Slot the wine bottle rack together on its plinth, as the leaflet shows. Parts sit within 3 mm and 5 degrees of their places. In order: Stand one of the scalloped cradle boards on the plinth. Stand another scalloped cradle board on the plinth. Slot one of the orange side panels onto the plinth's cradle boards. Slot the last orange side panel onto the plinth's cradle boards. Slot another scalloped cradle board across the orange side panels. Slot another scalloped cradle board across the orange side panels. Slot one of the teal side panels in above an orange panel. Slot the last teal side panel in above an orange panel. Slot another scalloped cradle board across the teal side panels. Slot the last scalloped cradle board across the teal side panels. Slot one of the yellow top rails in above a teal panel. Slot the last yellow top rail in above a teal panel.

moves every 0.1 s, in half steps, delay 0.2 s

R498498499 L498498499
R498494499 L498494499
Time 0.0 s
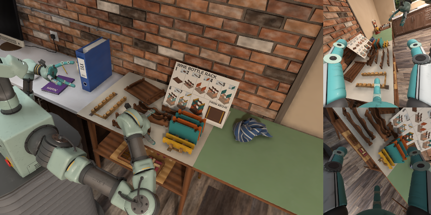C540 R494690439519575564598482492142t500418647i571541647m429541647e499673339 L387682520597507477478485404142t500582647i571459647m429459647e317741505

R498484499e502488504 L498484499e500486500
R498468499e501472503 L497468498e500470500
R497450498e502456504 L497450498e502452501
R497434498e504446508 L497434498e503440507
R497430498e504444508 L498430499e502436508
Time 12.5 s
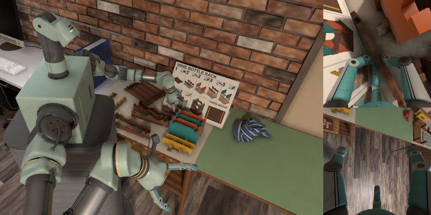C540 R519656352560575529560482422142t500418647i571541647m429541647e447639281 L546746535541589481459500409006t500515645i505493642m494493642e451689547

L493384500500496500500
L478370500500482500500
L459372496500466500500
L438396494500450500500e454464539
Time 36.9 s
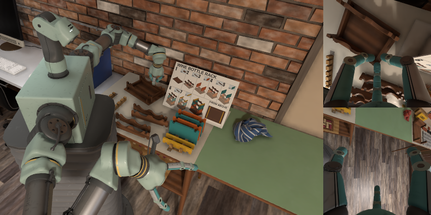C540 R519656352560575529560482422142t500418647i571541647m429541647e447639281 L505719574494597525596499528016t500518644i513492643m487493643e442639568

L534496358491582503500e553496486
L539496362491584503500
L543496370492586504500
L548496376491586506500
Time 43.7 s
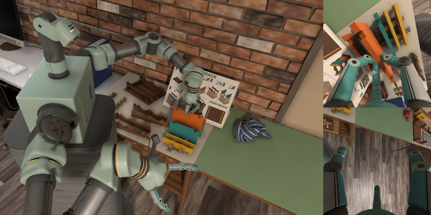C540 R519656351560575529560482422142t500418647i571541647m429541647e447639281 L552708493500600500456500410006t500516646i505494643m494494642e496631532

L386430560500442500500
L378450572500436500500t500472482i487520486m512520487
L381460586500434500500
L392466598500434500500t500471481i488521486m511521487
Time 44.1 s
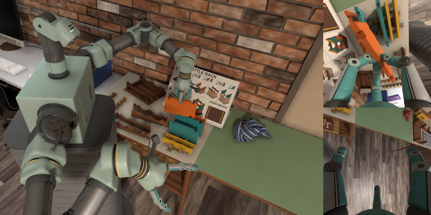C540 R519656351560575529560482422142t500418647i571541647m429541647e447639281 L538694500500600500479500402006t500516646i505494643m494494642e486622543

L405470612500436500500
L419472622500440500500i489521487m510521488
L433472631500444500500
L444474636500448500500
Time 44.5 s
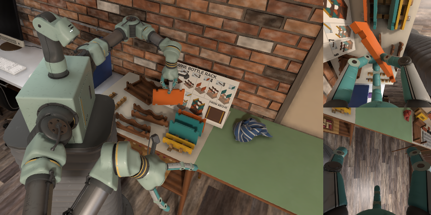C540 R519656352560575529560482422142t500418647i571541647m429541647e447639281 L522689515501600500514500401006t500516646i505494643m494494643e468621556

L452476642500452500500i490521487m509521488
L463478644500454500500
L469478646502456501500t500471480m508522488
L471480645502458501500i491522488m507521489
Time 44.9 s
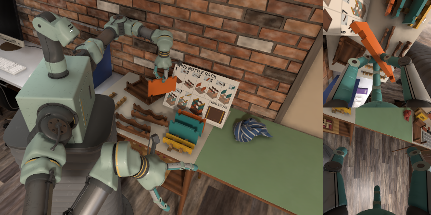C540 R519656352560575529560482422142t500418647i571541647m429541647e447639281 L514685536501600500541500409006t500516646i506495643m494495643e451624565

L473480646503458499500
L474498642501460498500
L475522636501462498500
L478560614502468501500
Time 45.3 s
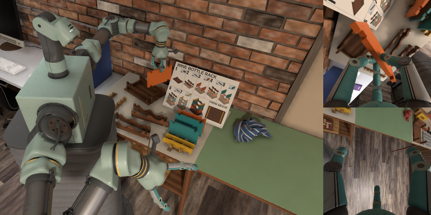C540 R519656352560575529560482422142t500418647i571541647m429541647e447639281 L510682559501600501560500420006t500517646i506495643m494495643e440627568

L483594582502476501500
L488618550
L493628524
L496616509
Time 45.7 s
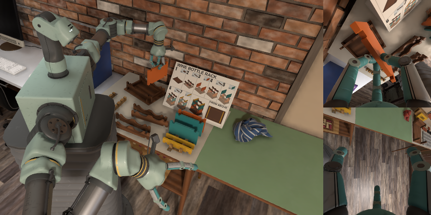C540 R519656352560575529560482422142t500418647i571541647m429541647e447639281 L507692576500600501573500431006t500517646i506495643m494495643e436630569

L497592501501498498500t500469479i492521488e517512497
L497560498e514506497
L497530498e511502498
Le507502497
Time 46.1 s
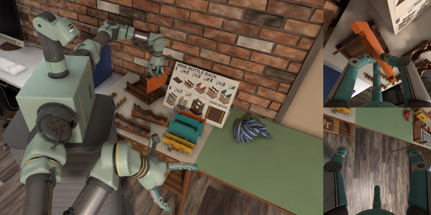C540 R519656352560575529560482422142t500418647i571541647m429541647e447639281 L506710578500600501574501433006t500517646i506495643m494495643e438634569

hold
hold
hold
hold
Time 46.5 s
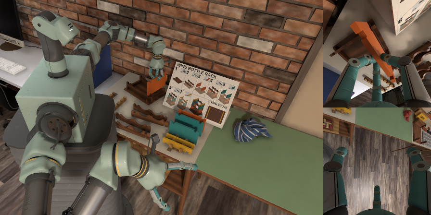C540 R519656352560575529560482422142t500418647i571541647m429541647e447638281 L506713578500600501574501433006t500517646i506495643m494495643e439634569

hold
hold
L498494496
hold
hold
hold
hold
Lt500468478i492521489m507520490
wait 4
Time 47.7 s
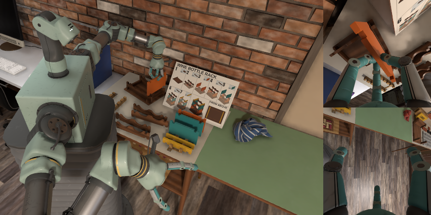C540 R519656352560575529560482422142t500418647i571541647m429541647e447639281 L506713578500600501574501433006t500517646i506495643m494495643e438634569

L497500501
L496504502499502502500
L496508502
L497510501
L498510499
L498510499
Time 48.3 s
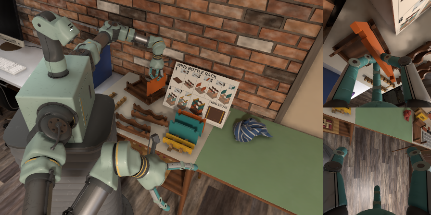C540 R519656352560575529560482422142t500418647i571541647m429541647e447639281 L506714578500600501574501433006t500517646i506495643m494495643e439634569

L498510499
L498512499
L497512498
L497510498
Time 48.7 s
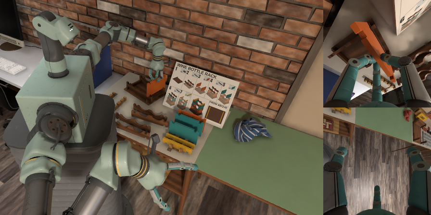C540 R519656352560575529560482422142t500418647i571541647m429541647e447639281 L506716578500600501574501432006t500517646i506495643m494495643e440635568

L497510498
L498510499
L498512499
L498510499
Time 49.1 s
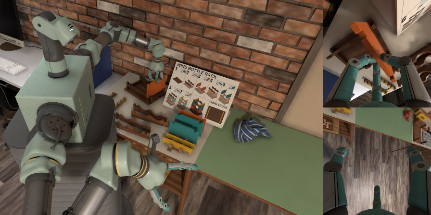C540 R519656352560575529560482422142t500418647i571541647m429541647e447639281 L506718578500600501574501433006t500517646i506495643m494495643e440635568

L498506499
hold
hold
hold
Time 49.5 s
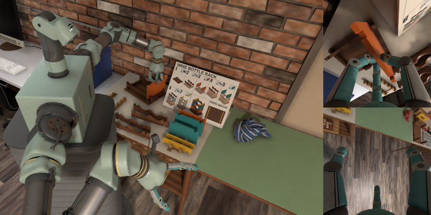C540 R519656352560575529560482422142t500418647i571541647m429541647e447638281 L506720578500600501574501432006t500517646i506495643m494495643e441636568

hold
hold
hold
L498496499
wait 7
Lt500477486i495515492m504514493
Lt500493496i499505498m501504498
Lt500501500i502500500m498500500
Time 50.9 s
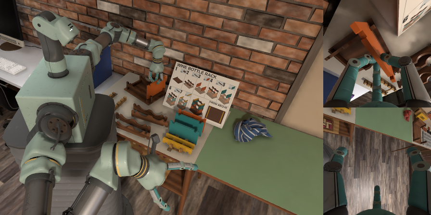C540 R519656352560575529560482422142t500418647i571541647m429541647e447639281 L506720578500600501574501433006t500517646i506495643m494495643e441636568

Lt500502500i503499500m497499500
Lt500503500i504498500m496498500
Lt500503500i506498501m494498501
Lt500510500i516492502m486493502
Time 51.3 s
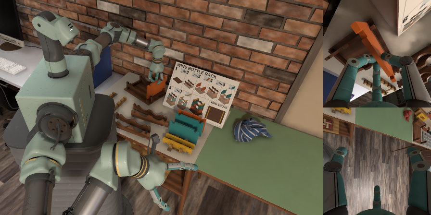C540 R519656352560575529560482422142t500418647i571541647m429541647e447639281 L506720578500600501574501433011t500520646i508494644m492494643e441636568

Lt500508500i514493502m487494502
Lt500504500i511495502m490495502
hold
L497494498t500499500i502499501m498498501
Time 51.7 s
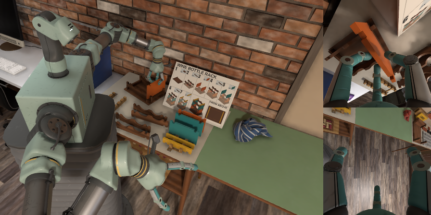C540 R519656352560575529560482422142t500418647i571541647m429541647e447639281 L506720578500600501574501433035t500528646i521487645m480488645e441636568

L497478498
L497456498
L499424497
L504404491500504500500t500496500i496502500m503502500
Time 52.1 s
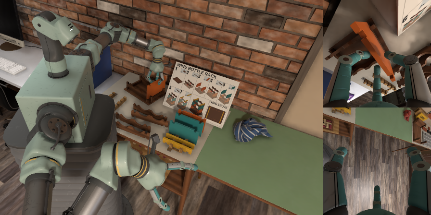C540 R519656352560575529560482422142t500418647i571541647m429541647e447639281 L506719578500600501574501433039t500528646i523486646m477486646e441636568

L523406467501518496500
L543426440503532492500t500496500i496503500
L565460416504544491500t500497499i497502499m503502499
L578488400507552490500t500490496i487508494m512507495
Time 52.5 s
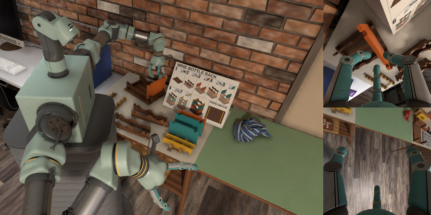C540 R519656352560575529560482422142t500418647i571541647m429541647e447639281 L508706576501600501571500429033t500524646i521488646m479487646e438633569

L583510392506558487500t500497499i496502498m503502499
L584522388506560487500t500492497i490506495m509506496
L584526388505560486500t500505502i507496503m495497503
L584528388503560485500t500504502e582500469
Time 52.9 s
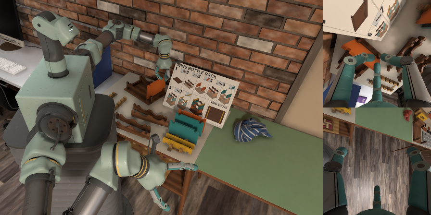C540 R519656352560575529560482422142t500418647i571541647m429541647e447639281 L520704561507600503549499413017t500518644i513493643m486492644e446632567

L583528389501560484500t500506503
L583528389501560484500
L584528390500560483500
L585528389498560484500
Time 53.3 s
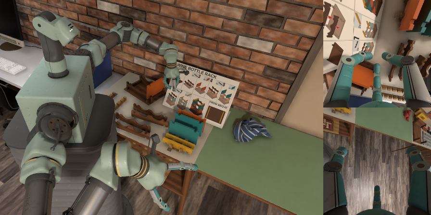C540 R519656352560575529560482422142t500418647i571541647m429541647e447639281 L534709545515599502519499402027t500522646i519489646m482489646e457632563

L584530390498560484500
L586528392498560484500
L581528395498558484500
L575526404497554486500
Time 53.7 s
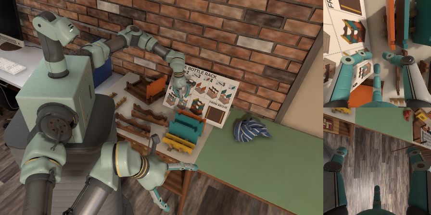C540 R519656352560575529560482422142t500418647i571541647m429541647e447639281 L548714528522597495487498401029t500522647i519489646m481489646e470634557

L560520422498544489500
L544514443498532492500
L524508465499520494500
hold
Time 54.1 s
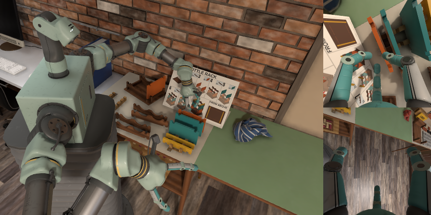C540 R519656352560575529560482422142t500418647i571541647m429541647e447638281 L559718513526596488460499408029t500522647i519489646m481489646e481638548

L502498494499504497500
hold
hold
hold
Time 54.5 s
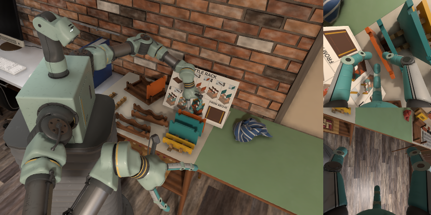C540 R519656352560575529560482422142t500418647i571541647m429541647e447638281 L562719510527595486454500411029t500522647i519489646m481489646e484639546

hold
hold
L498498503
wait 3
L497498501
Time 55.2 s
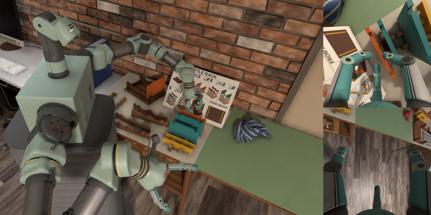C540 R519656352560575529560482422142t500418647i571541647m429541647e447638281 L562719510528595486454500411029t500522647i519489646m481489646e484640546

hold
hold
L497498501
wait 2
L497512498
L496526495
L496542495
L496548495
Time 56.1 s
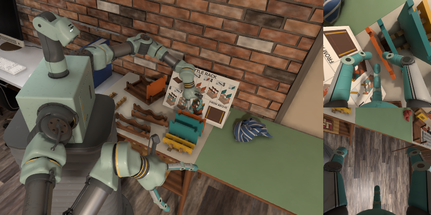C540 R519656352560575529560482422142t500418647i571541647m429541647e447638281 L562719510528595486454500411029t500522647i519489646m481489646e484640546

L497544498
L498536499
L497522501
hold
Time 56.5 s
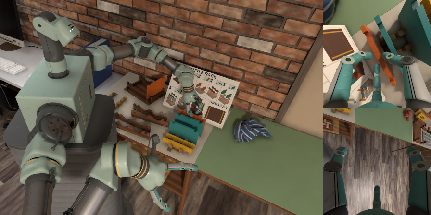C540 R519656352560575529560482422142t500418647i571541647m429541647e447638281 L562726509527595486454500411029t500522647i519489646m481489646e485644544

hold
hold
Lt500496500i497501500m503502500
Lt500488500i491505500m509506500
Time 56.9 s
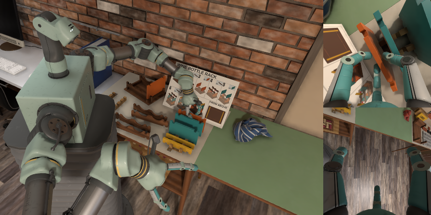C540 R519656352560575529560482422142t500418647i571541647m429541647e447638281 L562729509528595486454500411029t500522647i519489646m481489646e485645544

hold
Lt500497499i497502499m504502499
Lt500489492i487509491m514509490
Lt500479486i478515482m524516480
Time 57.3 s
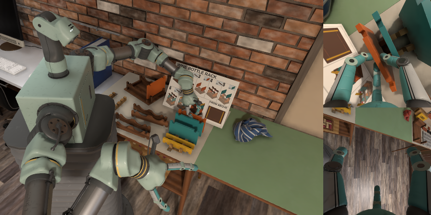C540 R519656352560575529560482422142t500418647i571541647m429541647e447638281 L562729509528595486454500411016t500515648i513491647m487491648e485645544

Lt500474483i475517479m526518478
Li482516484m518517483
Lt500473483i482516485m517517485
Li482517485m517518485
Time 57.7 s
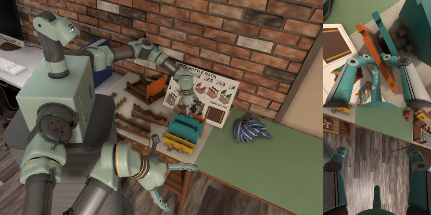C540 R519656352560575529560482422142t500418647i571541647m429541647e447638281 L562729509527595485454500411006t500515646i506493642m495493642e485646544

Li483517485
Lm516519484
hold
Lt500474484i484518485m515520484
L497492501
L497474501
L497446501
L496410502t500473483i485518486m514520485
L492380509500498500500
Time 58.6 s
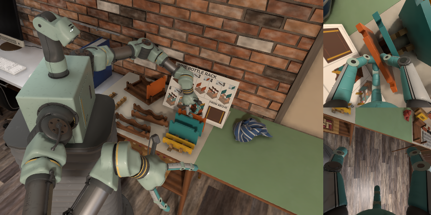C540 R519656352560575529560482422142t500418647i571541647m429541647e447638281 L562728509528595486454500411006t500515646i506493642m495494642e485645544

L475368526500490500500t500473482i486519486m513521485
L453370548500482500500e448424544
L429388573500474500500e423438559
L413406588500468500500t500472482i487519487m512521486
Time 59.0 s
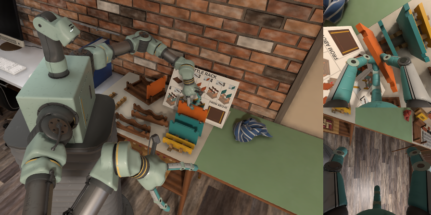C540 R519656352560575529560482422142t500418647i571541647m429541647e447638281 L560711511528595486456500410006t500515646i506494642m495494642e482637547

L402424601500462500500
L400432604500460500500i488519487m511521486
L398438607500460500500
L398440607500460500500t500472481i489519488m510522487
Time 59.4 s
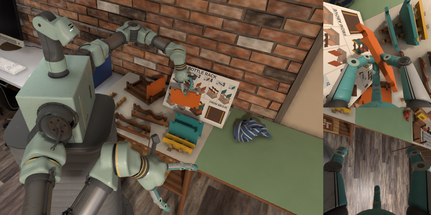C540 R519656352560575529560482422142t500418647i571541647m429541647e447638281 L548697525530595491472500404006t500516646i506494642m495494643e468628557

L397446609500458500500
L395452608500458500500
L394460609499456502500t500471481i490519489m509522488
L393468611499456502500
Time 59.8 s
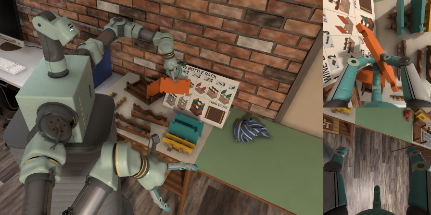C540 R519656352560575529560482422142t500418647i571541647m429541647e447638281 L532688542532595498494500400006t500516646i506494642m495494643e449627566

L392478613502456501500i491520489m508522488
L391488614502456501500
L391498614502456501500
L391508614500456500500e403544497
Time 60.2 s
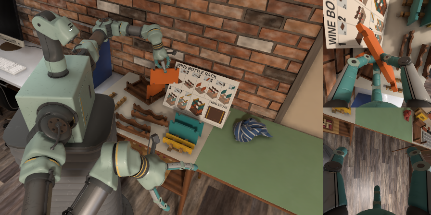C540 R519656352560575529560482422142t500418647i571541647m429541647e447638281 L516684559531595505517500401006t500516646i506494643m495494643e431631570

L392520613500456500500t500470480i492520489e408546493
L393528611500458500500e413546489
L394536609500458500500
L395540608502458501500
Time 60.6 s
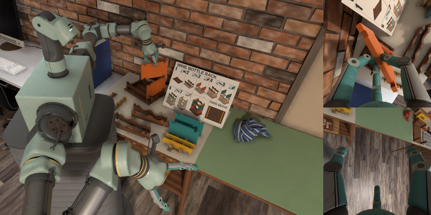C540 R519656352560575529560482422142t500418647i571541647m429541647e447639281 L500685577529595512539500408006t500516646i506494643m495495643e414638570

L395544608502458501500i493521489m507522489
L396548606502458501500e444530483
L402558601502462501500
L412568590500466500500
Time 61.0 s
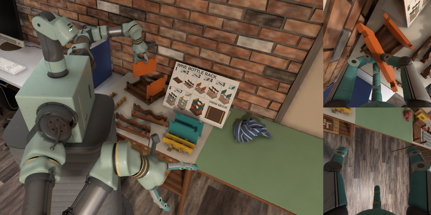C540 R519656352560575529560482422142t500418647i571541647m429541647e447639281 L484692594525595518559500419006t500516646i506494643m495495643e402644567

L433576570500472500500
L452580549500480500500e487528491
L472574527e493528493
L485564512
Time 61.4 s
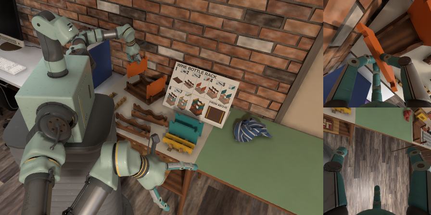C540 R519656352560575529560482422142t500418647i571541647m429541647e447639281 L471703608521595522572500431006t500516646i506495643m495495643e395648565

L492542502
L496522499
L497506498
Lt500469479m507521489
